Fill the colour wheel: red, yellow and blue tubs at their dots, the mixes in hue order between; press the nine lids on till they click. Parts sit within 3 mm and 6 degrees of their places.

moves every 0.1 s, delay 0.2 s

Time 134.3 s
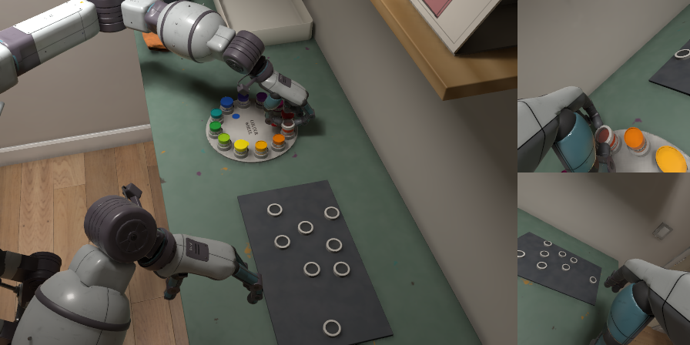C548 R479715373500600500600500506119t521486652i530630654m506630655e399721289 L520760526501600500400501503017t524468633i526416635m509444578e396708590

hold
hold
L500502500
L500503500t500497499i500504499
Lt500499500i500501500
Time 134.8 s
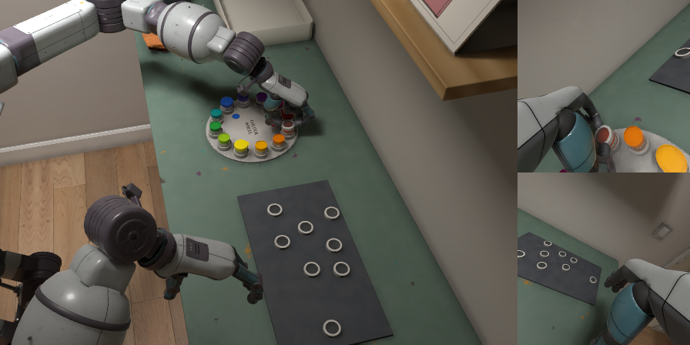C548 R479714373500600500600500506119t521486652i530630654m506630655e399721289 L520761526501600500400501503017t524468633i526416635m509444578e396708590

Lt500501500i500499500
hold
Lt500501500
Lt500501500i500499500
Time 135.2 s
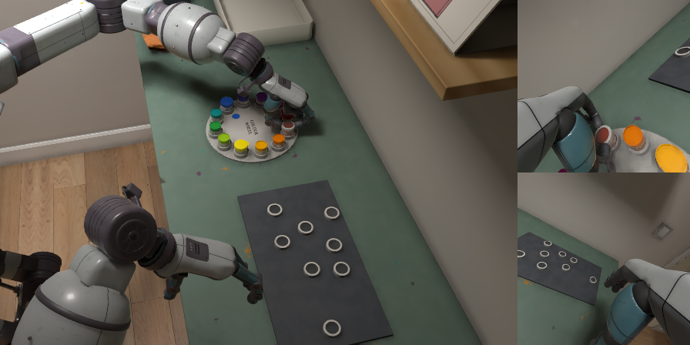C548 R479715373500600500600500506119t521486652i530630654m506630655e399721289 L520762526501600500400501503018t524468633i525415636m509444578e396708590

Lt500504500i500497499
Lt500507500i499494499m500501504
Lt500505500m500502509
Lt500502500i499498500m500501510
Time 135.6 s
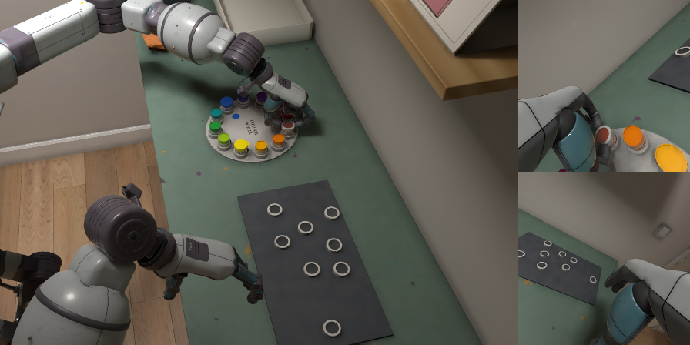C548 R479715373500600500600500506119t521486652i530630654m506630655e399721289 L520762526501600500400501503021t524470633i526414635m509444578e396708590

L500499499m500501509
L500491499t500499500m500500506
L499483495
L497481482500502500500
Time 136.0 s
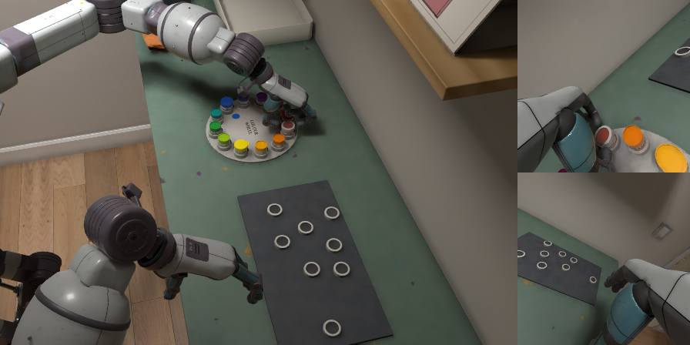C548 R479714373500600500600500506119t521486652i530630654m506630655e399721289 L520762526501600500400501503027t524475633i525409635m509446589e396708590

L495484467500504500500m500500501e510494493
L494490457500505500500e514494490
L494495452500505500500e517497487
L493499450500505500500e520500484
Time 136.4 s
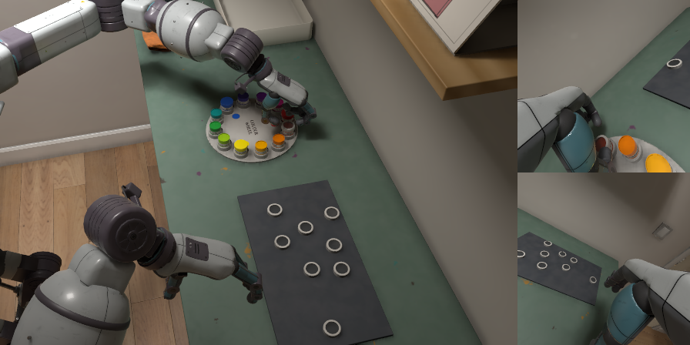C548 R479714373500600500600500506119t521486652i530630654m506630655e399721289 L519755519502600500400502506026t524474633i525410635m509446592e398706588

L493499450500505500500e520500483
L493500451500505500500e520501482
L493500451500505500500e520501481
L492502450500505500500e521502479
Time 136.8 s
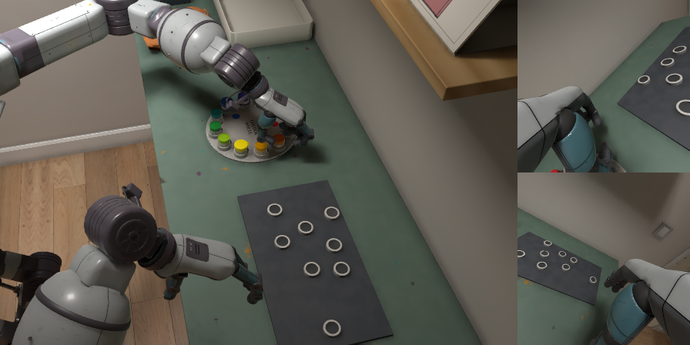C548 R479715373499600500600501506119t521486652i530630654m506630655e400722289 L516753497502600500401502513026t524474633i525410635m509446593e406705582

L493502450500505500500e521501478
L493505451500505500500e521503477
L493509453500505500500e519504478
L494516463500505500500
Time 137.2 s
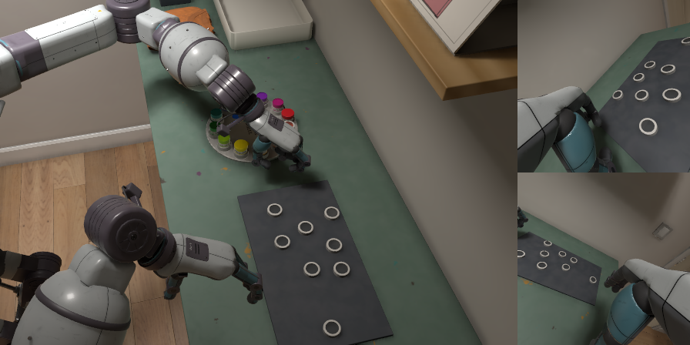C548 R479714373500600500600500506119t521486652i530630654m506630655e399721289 L513754476502600500402502521026t524474633i525410635m509446593e415706573

L496519474499504500500
L498519486
L500514495499501500500
L500509499500501500500
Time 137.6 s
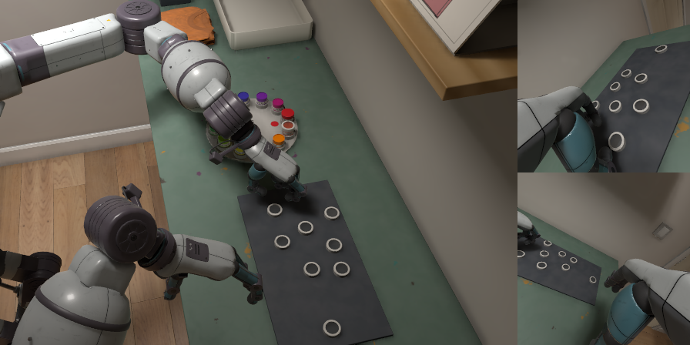C548 R479715373500600500600500506119t521486652i530630654m506630655e400721289 L510760460502600500404502527026t524474633i525410635m509446593e422709565

hold
hold
hold
L500505501
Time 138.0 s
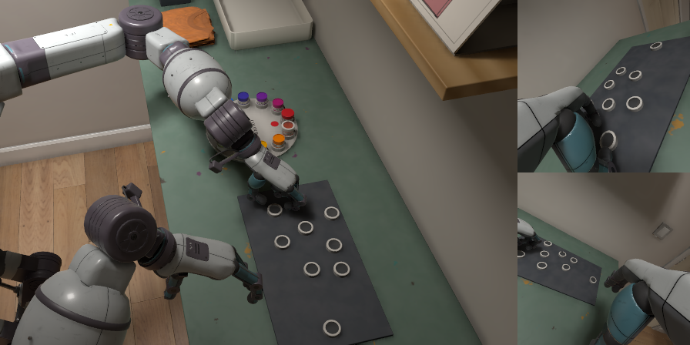C548 R479714373500600500600500506119t521486652i530630654m506630655e400721289 L510764458502600500404502529026t524474633i525410635m509446593e422711564

L500510501
L500512500
L500511500
L500512500
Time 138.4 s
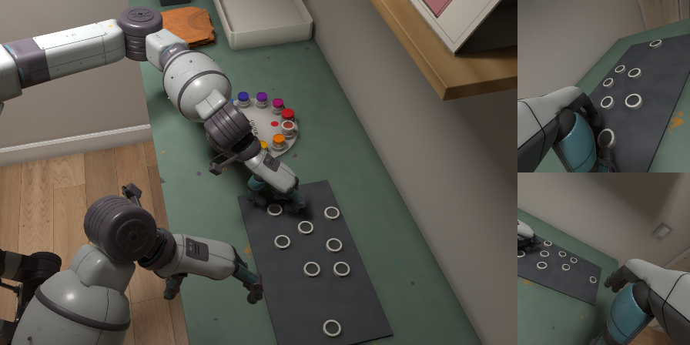C548 R479715373500600500600500506119t521486652i530630654m506630655e399722289 L510766458502600500404502529026t524474633i525410635m509446593e422713564

L500512500e500503499
L500508500
Lt500496501i500503501
Lt500495501i500504501
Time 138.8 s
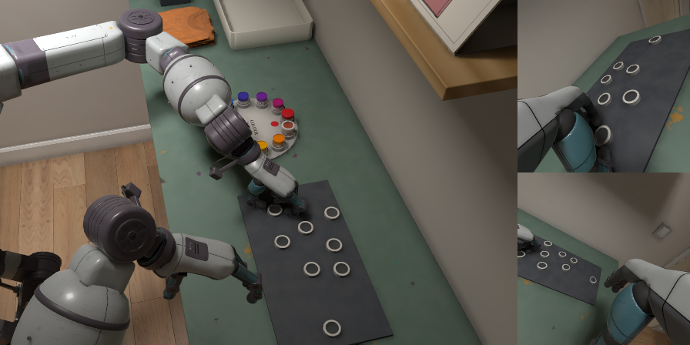C548 R479714373500600500600500506119t521486652i530630654m506630655e400721289 L510770458502600499404502528026t524474633i525409634m509446593e422714564

hold
Lt500495500i500505500
hold
L500508500
Li500505500
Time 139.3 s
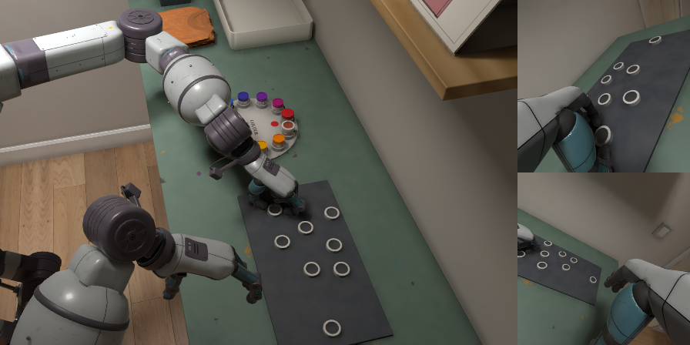C548 R479714373500600500600500506119t521486652i530630654m506630655e399721289 L510770458502600499404502528023t524472633i525411635m509446593e422714564

hold
Lt501497500
Li501504501
Lt500497501i500504501
Lt500496501
Lt500501500i500505500
Lt501497499i501504499m500500499
Lt501492497i501509497m500500496
Lt502487497i502512496
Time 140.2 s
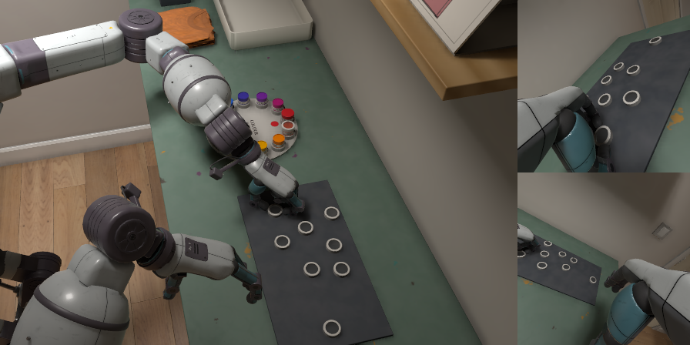C548 R479714373500600500600500506119t521486652i530630654m506630655e399721289 L511769458502600499404502528019t524469633i525414635m509446593e422714564

Li502510497m500500496
Lt502488497i502510497m500500496
Lm500500496
Li501511497m500500496
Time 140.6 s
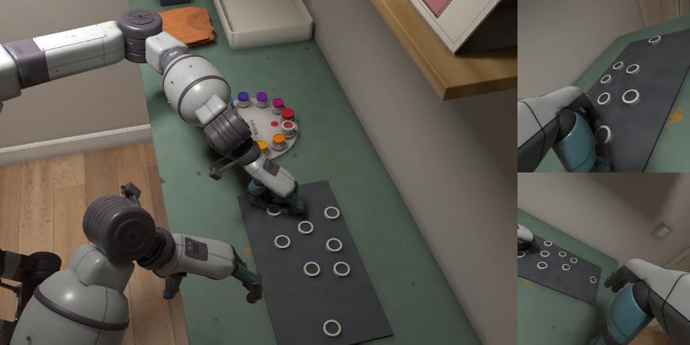C548 R479714373500600500600500506119t521486652i530630654m506630655e399721289 L510770458502600499404502528016t524468632i526417634m509446589e422714564

hold
Lm500500496
hold
hold
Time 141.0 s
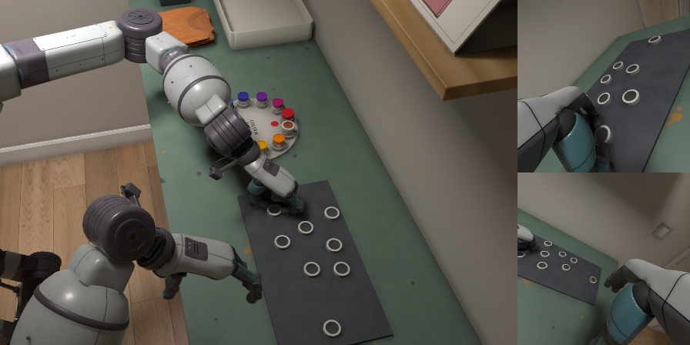C548 R479714373500600500600500506119t521486652i530630654m506630655e399721289 L510770458502600499404502529016t524467632i526417634m509446584e422714564

Lm500499498
hold
hold
L501497500
L501487501
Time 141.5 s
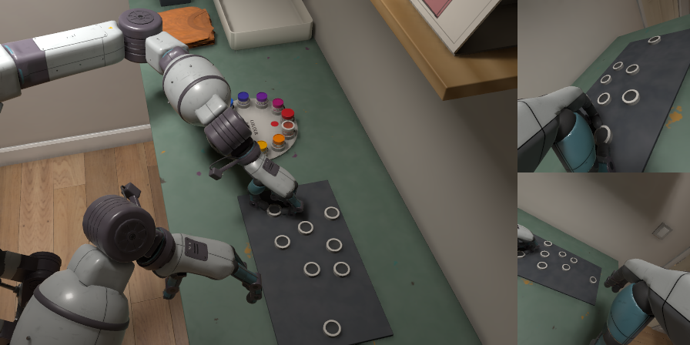C548 R479714373500600500600500506119t521486652i530630654m506630655e399721289 L510770458502600499404502529016t524467632i526417634m509445580e422714564

L501476503500499500500
L500471509e498484505
L501473522500499500500e491483514
L502479534500498500500
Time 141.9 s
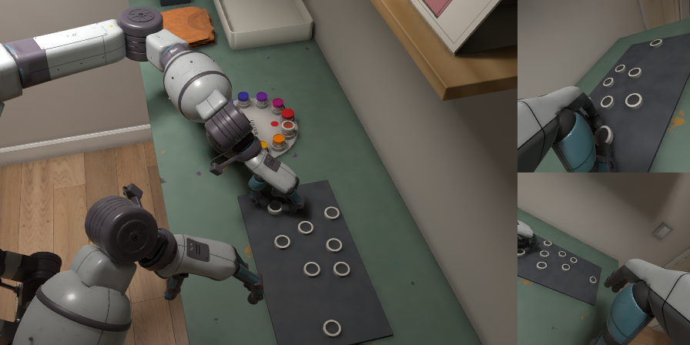C548 R480715373499600500600501506119t521486652i530630654m506630655e399721289 L511765459502600499404502528016t525467633i526417635m509445579e422712565

L502488541t500487496i502512495m500499499
L503493543500498500500
L503497544e479496522
L502499543500498501500e479496521
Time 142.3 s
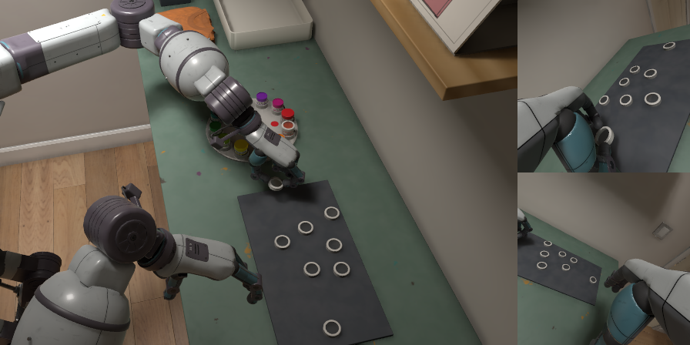C548 R479714373500600500600500506119t521486652i530630654m506630655e399721289 L511756472502600500404502526016t525467633i526417635m509445579e416707572

L502500543e479498520
L502502543500498500500t501489496i502511495e479499519
L503501544500498500500t500493498i501507497e479499518
L503501543500498500500t500495498i501506498e480499516
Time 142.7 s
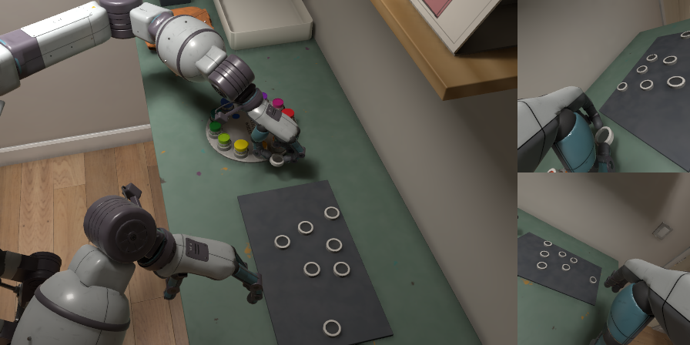C548 R479714373500600500600500506119t521486652i530630654m506630655e399721289 L512755490501600499403501524016t524467633i526417635m509444579e407706582

L503503539500498500500t500494498
L502505533i501507497
L501509521
L501510509501499500500
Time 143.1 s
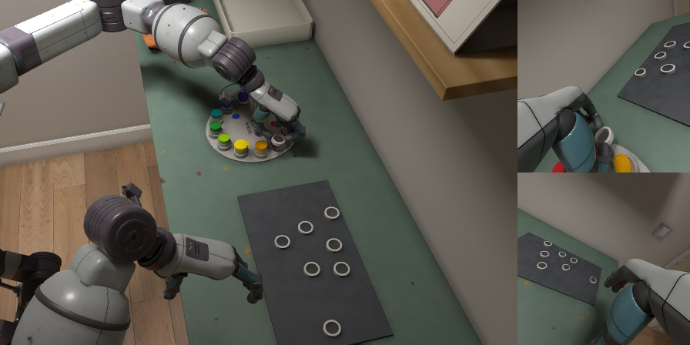C548 R479714373500600500600500506119t521486652i530630654m506630655e399721289 L513755509502600499402502521016t524467633i525417636m509444579e398706589

L500507501t501492497i502509496
hold
L500500500
hold
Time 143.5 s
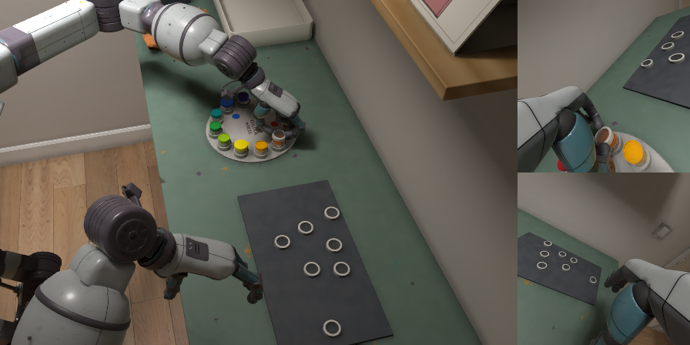C548 R479715373500600500600500506119t521486652i530630654m506630655e399721289 L514759514502600500402502520016t524467633i526417635m509444579e396708590

hold
hold
L499500499499500496500
L499500499498500492500
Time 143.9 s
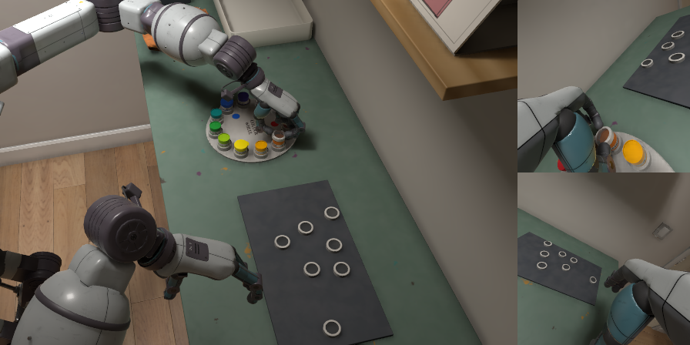C548 R479714373500600500600500506119t521486652i530630654m506630655e399721289 L514759514502600500402502520016t524467633i526417635m509444579e396708590

L498501501498500490500
L498501501498500491500
Lt500490497i501510496
L500500499499501498500
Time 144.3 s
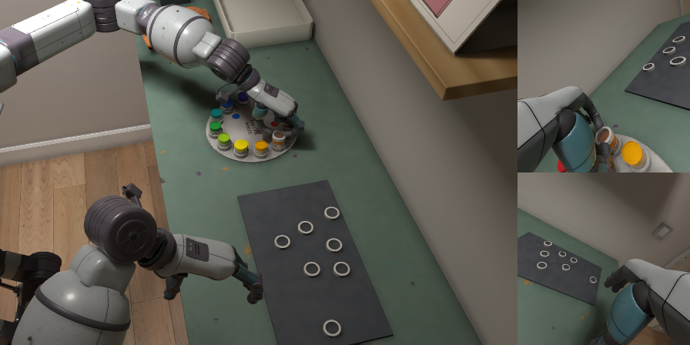C548 R479714373500600500600500506119t521486652i530630654m506630655e399721289 L514759514511599498403511520016t524467633i526417635m509444579e392709593

hold
hold
L500501501
L501502500
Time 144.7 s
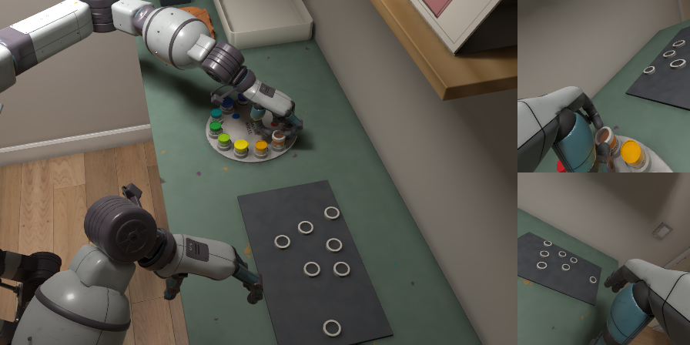C548 R480715373500600500600500506119t521486652i530630654m506630655e399721289 L514759514516599496403516520016t524467633i525417636m509444579e390710594

L501503500
L500504500
hold
Lt501489497i502512495
